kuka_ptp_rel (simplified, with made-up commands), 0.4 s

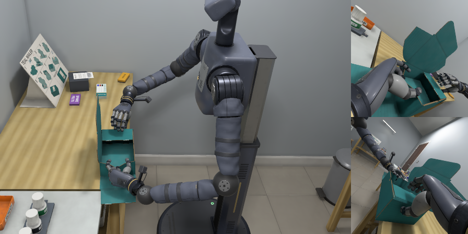R joints 19 43 -44 95 124 -41 -89, 449 -76 893, 15 62 -77, 16 75 64, 58, tips 15 10 125, 21 83 126, 4 83 126, -13 83 122, -28 85 109. L joints -4 31 -19 84 140 -39 -34, 462 138 873, 6 -99 -10, -100 -5 -7, 37, tips 26 -11 125, 18 -83 126, 6 -44 73, -10 -41 65, -22 -39 58. Torso joints 773. Base. Camera 396 1326 1880, -11 -83 -54, -99 9 7

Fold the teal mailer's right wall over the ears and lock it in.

R: PTP_REL {A1 12.16, A2 -1.88, A3 -8.98, A4 -3.83, A5 -10.05, A6 -8.43, A7 9.63}
R: GRIP(56.8)
L: GRIP(41.3)
